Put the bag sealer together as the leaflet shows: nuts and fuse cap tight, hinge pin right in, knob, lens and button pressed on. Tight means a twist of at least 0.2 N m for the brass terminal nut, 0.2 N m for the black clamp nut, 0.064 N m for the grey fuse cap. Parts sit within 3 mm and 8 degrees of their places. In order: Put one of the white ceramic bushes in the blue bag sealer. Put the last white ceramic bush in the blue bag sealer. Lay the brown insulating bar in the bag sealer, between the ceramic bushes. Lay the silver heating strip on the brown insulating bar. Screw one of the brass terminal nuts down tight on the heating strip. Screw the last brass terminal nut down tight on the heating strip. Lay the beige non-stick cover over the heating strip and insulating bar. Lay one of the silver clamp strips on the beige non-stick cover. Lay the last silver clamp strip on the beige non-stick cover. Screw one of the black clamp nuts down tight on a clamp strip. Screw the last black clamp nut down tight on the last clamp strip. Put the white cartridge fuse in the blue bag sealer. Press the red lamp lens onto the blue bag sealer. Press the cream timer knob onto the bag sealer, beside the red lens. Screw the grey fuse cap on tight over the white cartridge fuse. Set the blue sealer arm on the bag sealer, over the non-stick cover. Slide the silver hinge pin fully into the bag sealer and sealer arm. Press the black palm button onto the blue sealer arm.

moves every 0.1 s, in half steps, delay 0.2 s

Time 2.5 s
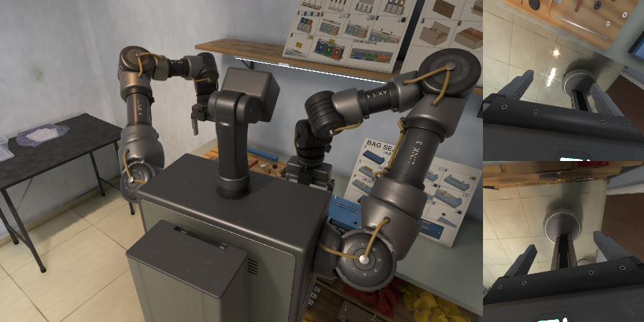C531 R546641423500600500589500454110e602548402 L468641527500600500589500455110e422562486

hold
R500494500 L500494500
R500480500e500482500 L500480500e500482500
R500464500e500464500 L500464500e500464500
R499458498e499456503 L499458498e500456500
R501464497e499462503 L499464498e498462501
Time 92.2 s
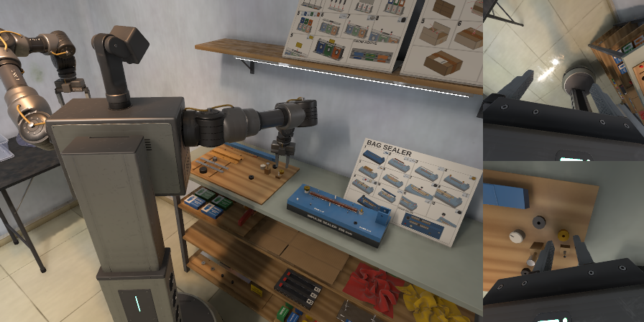C531 R551707576500600500596500472038e559613521 L313632585500600500600500504110e292553526

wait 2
R500508500
R500518500
R500530500
R501534502
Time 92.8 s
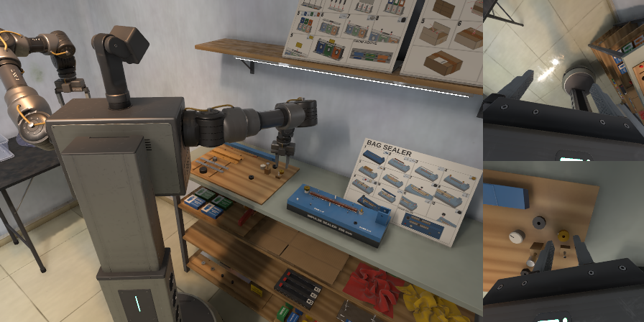C531 R551708575500600500596500472038e559614522 L313632585500600500600500504110e292553526

R502528499
R500518500
hold
hold
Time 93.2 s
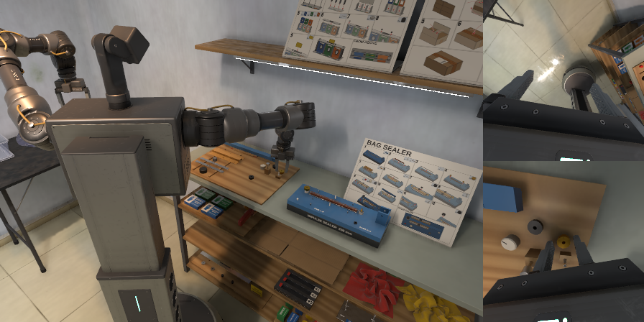C531 R551715576500600499596500472038e558617523 L313632585500600500600500504110e292553526

hold
R500500500500500500480
hold
hold
hold
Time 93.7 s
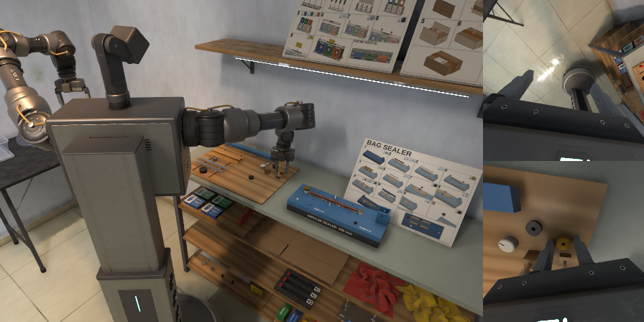C531 R551715576500600500596500472031e558617523 L313632585500600500600500504110e292553526

hold
hold
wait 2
R500484500
R502470496500498500500
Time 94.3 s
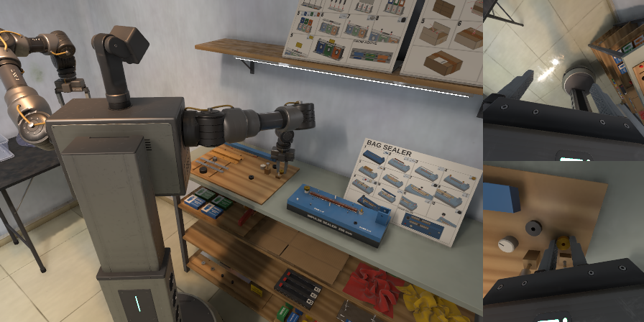C531 R551715576500600500596500472025e558617523 L313632585500600500600500504110e292553526

R515454479500490500500
R530446461500480500500
R543454444500472500500e533470438
R552474431500466500500e532476429
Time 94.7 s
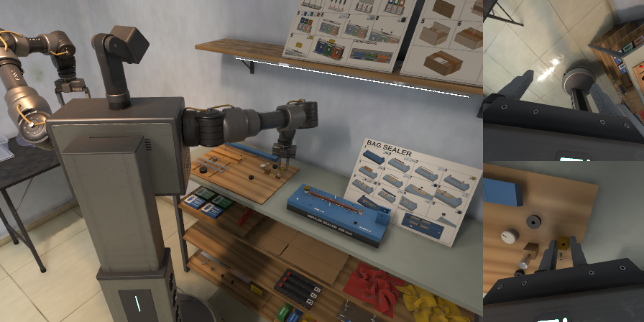C531 R555705570500600500598500482025e562613517 L313632585500600500600500504110e293553526

R555486425500464500500
R554488428498464501500
R554488428497464499500
R554488428499464498500
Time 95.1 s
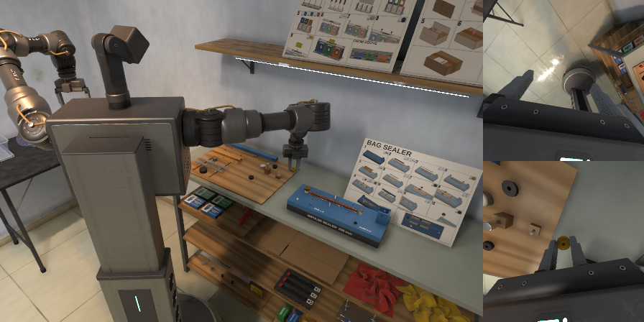C531 R566702556500600500600500505025e568609501 L313632585500600500600500504110e292553526

R556488426500464500500
R556488426500464500500
R554488428500464500500
R554488428500464500500
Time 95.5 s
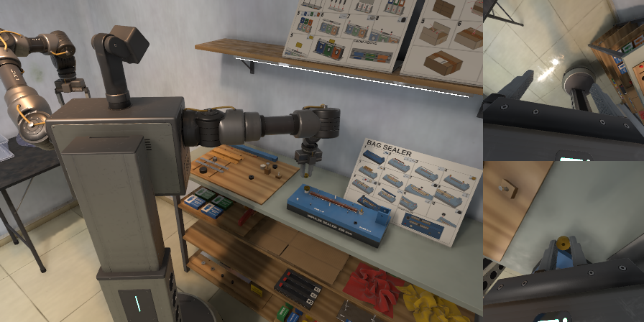C531 R578699541500600500595500532025e571608485 L313632585500600500600500504110e292553526

R554488428500464500500
R555488425499464498500
R553488426499464498500
R554490428500462500500e498482450
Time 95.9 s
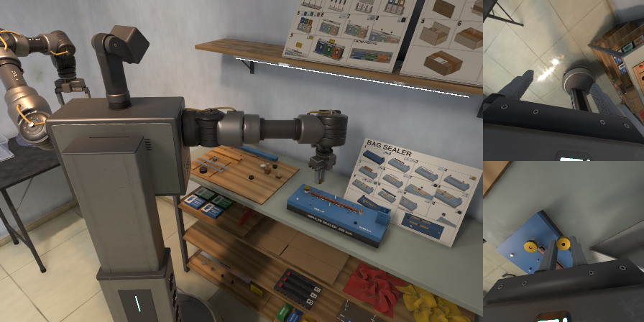C531 R589697525500600500583500556025e572607471 L313632585500600500600500504110e292553526

R556492426500462500500e496478455
R555494429499464498500
R555496429499464498500
R554498428502464499500
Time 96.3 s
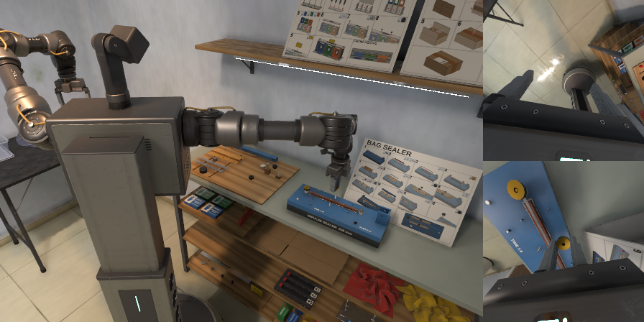C531 R601695509500600500564500577025e571603462 L313632584500600500600500504110e292553526

R553500429500464500500
R553502429500466500500
R547502439499470498500
R537500452499476498500
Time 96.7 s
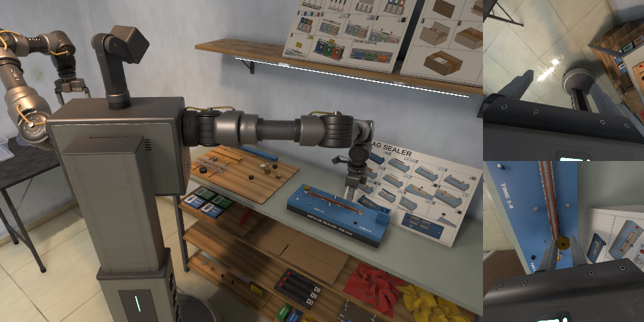C531 R613695494500600500542500591025e570601457 L313632584500600500600500504110e292553526

R524500467500482500500
R514500480500490500500
R507500491
hold
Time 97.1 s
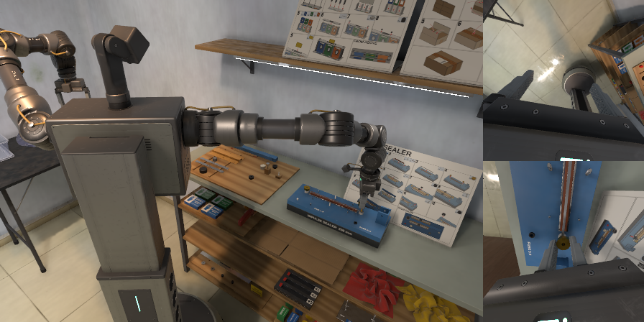C531 R619695486500600500529500596025e570600457 L313632585500600500600500504110e292553526

hold
R500498500500498500500
hold
hold
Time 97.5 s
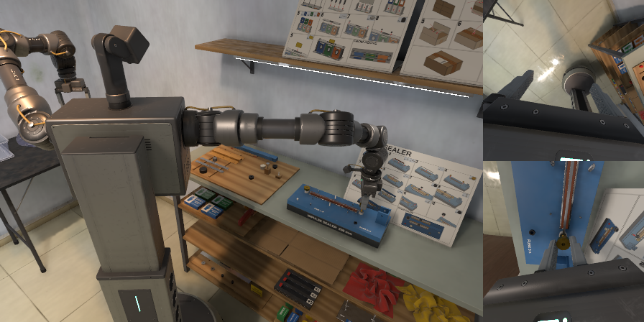C531 R619695486500600500528500596025e570600458 L313632585500600500600500504110e292553526

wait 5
R497502499
hold
R500500500
hold
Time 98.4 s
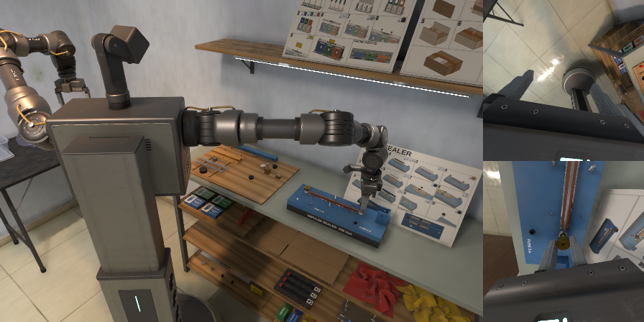C531 R619695486500600500528500596025e570600457 L313632585500600500600500504110e292553526

hold
R500504500
R500508500
R500510500
R500512500
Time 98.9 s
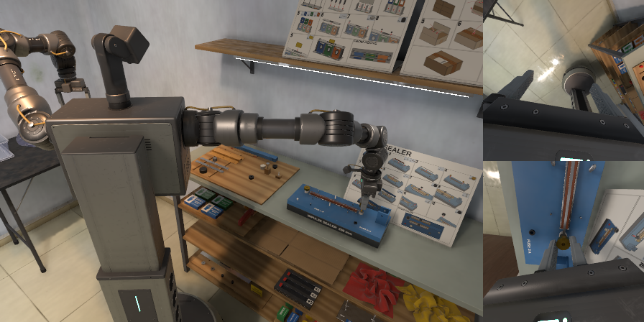C531 R619696486500600500528500596025e571600458 L313632585500600500600500504110e292553526

R500514500
R500514500
R500510500
hold
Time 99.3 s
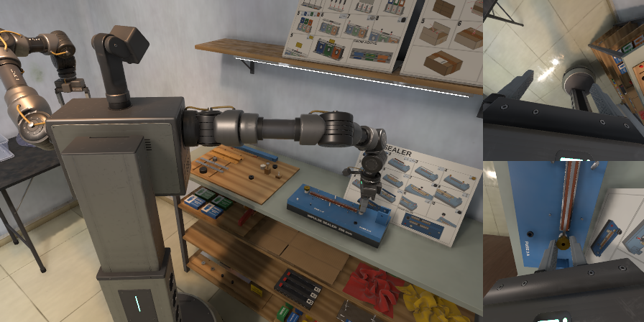C531 R619699486500600500528500596025e571601459 L313632585500600500600500504110e292553526

hold
hold
R500502500502544499500e498512489
R500502500502590499500
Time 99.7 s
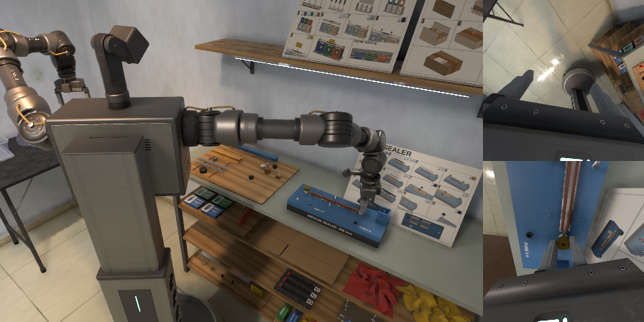C531 R619699486500600500528500596024e571601459 L313632585500600500600500504110e292553526

R500502500500608500500
R500502500501606502500
R500502500500608500500e497524495
R501502502500608500500
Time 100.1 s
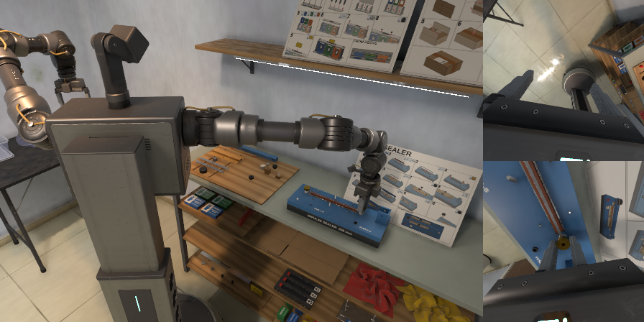C531 R619700486501600500589499545024e571605457 L313632585500600500600500504110e292553526

R501502502502606499500
R501502502502608499500e498508497
R501502502502608499500e502498499
R501502502500608500500
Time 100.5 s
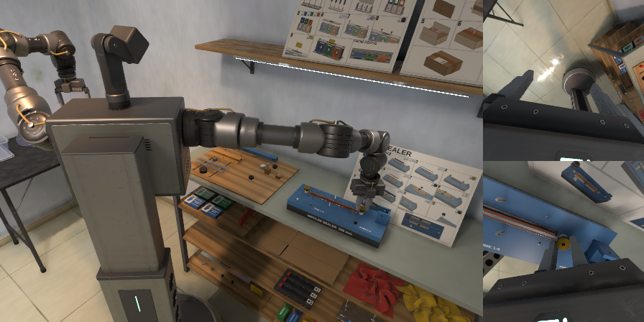C531 R619700486501600499595499468024e570608456 L313632584500600500600500504110e292553526

R501502502501608502500e501498506
R501502502503608501500
R500502500502608499500e500502496
R500502500500606500500e501496502
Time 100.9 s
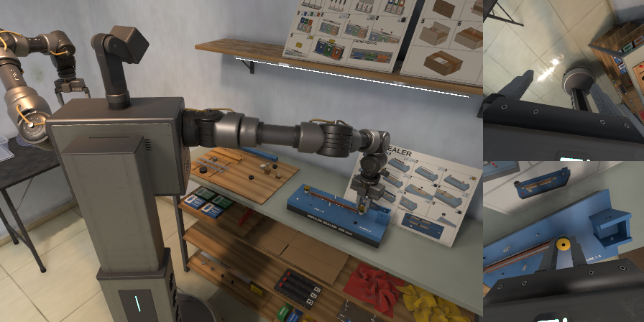C531 R619700486500600500551500414024e570608457 L313632585500600500600500504110e292553526

R500502500500606500500
R500500500500600500500
R500500500500562500500
R500500500500524500500
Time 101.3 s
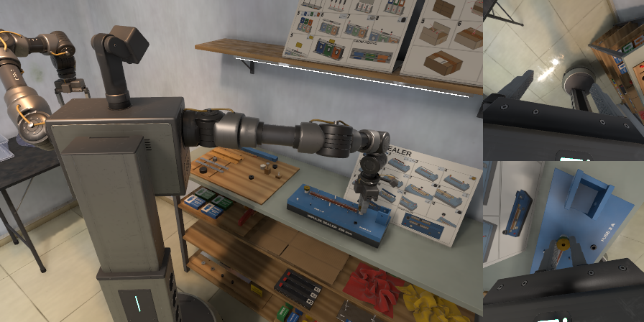C531 R619700486500600499477499403023e570609457 L313632585500600500600500504110e292553526

hold
hold
R500500500500500500510
R500500500500500500508
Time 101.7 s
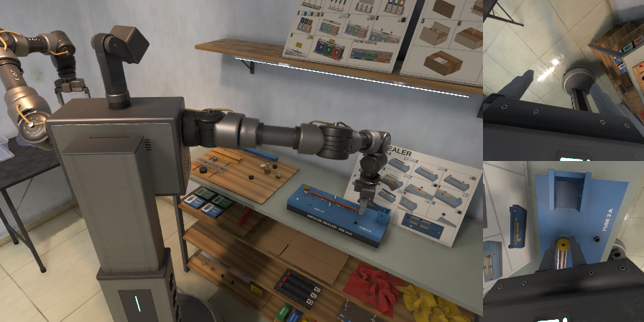C531 R619700486500600499467499406023e570609457 L313632585500600500600500504110e292553526

hold
hold
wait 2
R500500500501492502500
R500500500501456502500
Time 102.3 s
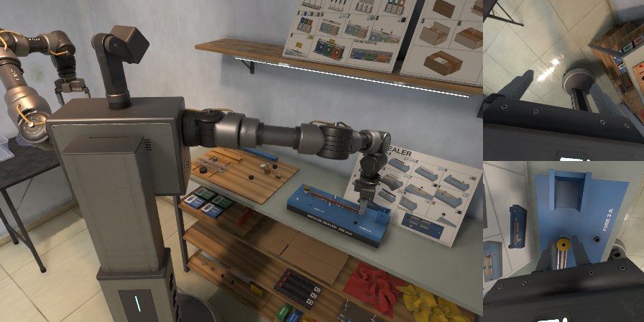C531 R619700486500600499467499406031e570609457 L313632585500600500600500504110e292553526

R500500500500416500500
R500500500499396498500
R500498500500392500500
R500498500500394500500
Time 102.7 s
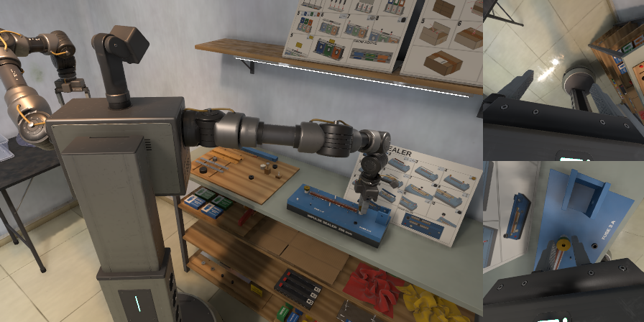C531 R619700486500600499518499402031e571607458 L313632585500600500600500504110e292553526

R500500500500394500500e503490501
R498500501500392500500
R500500500500392500500
R500500500500392500500
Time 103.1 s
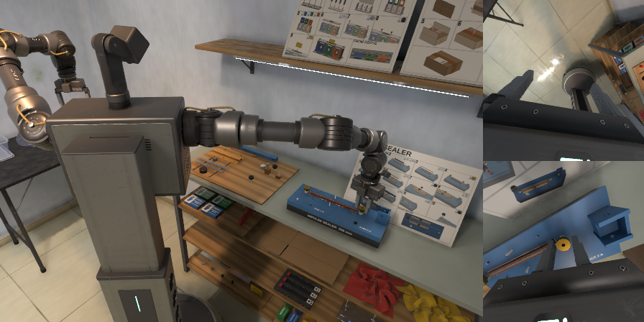C531 R619700486500600499577500436031e571603458 L313632585500600500600500504110e292553526

R500500500500392500500
R500500500500394500500
R500500500500394500500
R500500500502394499500
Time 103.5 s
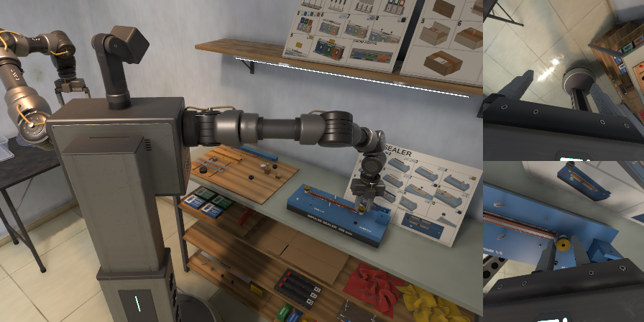C531 R619700486500600500599500511031e571599460 L313632585500600500600500504110e292553526

R500500500502394499500
R500498500500392500500
R499498498500394500500e501492509
R500500500500394500500
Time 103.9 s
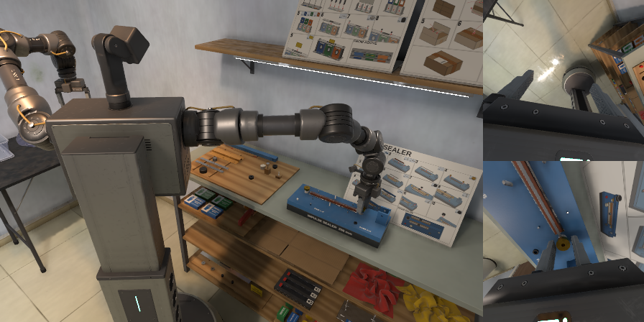C531 R619700486500600500562500579031e571595463 L313632584500600500600500504110e292553526

R500500500502392499500
R499500498500394500500
R500498500500394500500
R498500501500394500500
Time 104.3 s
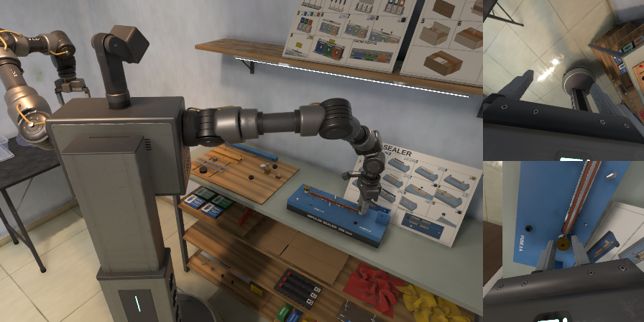C531 R619700486500600500486500599031e571593465 L313632585500600500600500504110e292553526

R500500500502394499500
R500500500502394499500
R499500498500394500500
R499500498500394500500e499492514
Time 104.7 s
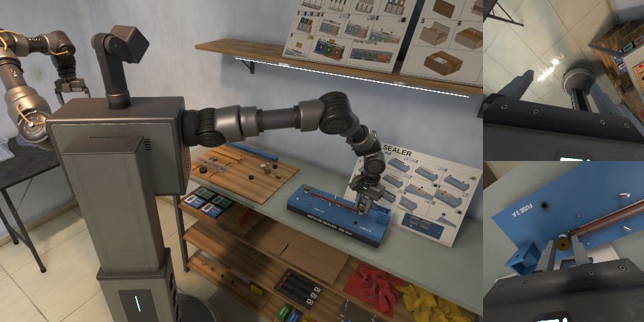C531 R619700486500600500420500560031e571590468 L313632585500600500600500504110e292553526

R500498500500392500500
R500498500500392500500
R500500500500400500500
R500500500500438500500
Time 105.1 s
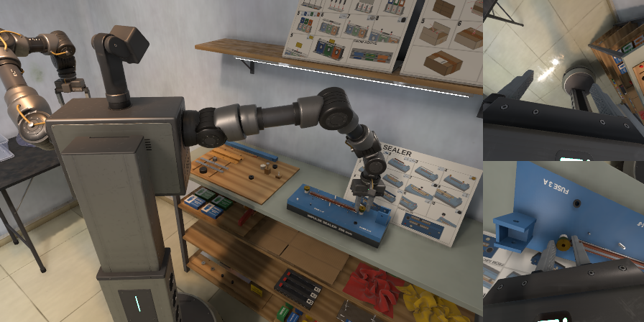C531 R619700486500600500401500484031e570588472 L313632585500600500600500504110e292553526

R500500500
hold
hold
R500500500500500500487
